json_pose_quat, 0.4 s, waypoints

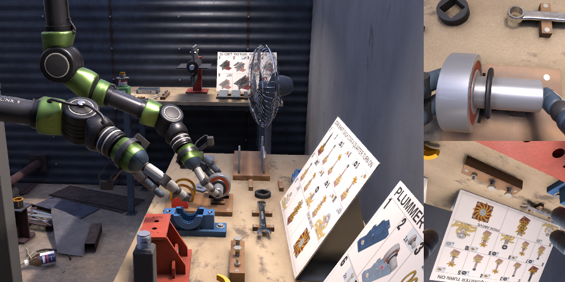R 449 -200 990, 67 22 -71, -49 85 -21, 102, tips 0 -60 145, 12 59 147, -12 59 147. L 522 180 862, 64 6 -76, 1 -100 -7, 76, tips 0 47 145, 12 -46 146, -12 -47 146. Base. Camera 594 -1108 1350, -6 96 -27, 100 7 0
{"right": {"position": [0.449, -0.200, 0.990], "rotation": [0.381, -0.278, 0.882, 0.002], "gripper": 0.102, "thumb": [0.000, -0.060, 0.145], "index": [0.012, 0.059, 0.147], "middle": [-0.012, 0.059, 0.147]}, "left": {"position": [0.522, 0.180, 0.862], "rotation": [0.035, -0.939, 0.009, -0.341], "gripper": 0.076, "thumb": [0.000, 0.047, 0.145], "index": [0.012, -0.046, 0.146], "middle": [-0.012, -0.047, 0.146]}, "base": [0.000, 0.000, 0.000]}

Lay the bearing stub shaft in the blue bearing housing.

{"right": {"thumb": [0.000, -0.060, 0.146]}, "left": {"position": [0.512, 0.150, 0.917], "rotation": [0.038, -0.938, 0.010, -0.344], "gripper": 0.062, "thumb": [0.000, 0.009, 0.136], "index": [0.012, -0.016, 0.141], "middle": [-0.012, -0.015, 0.141]}}
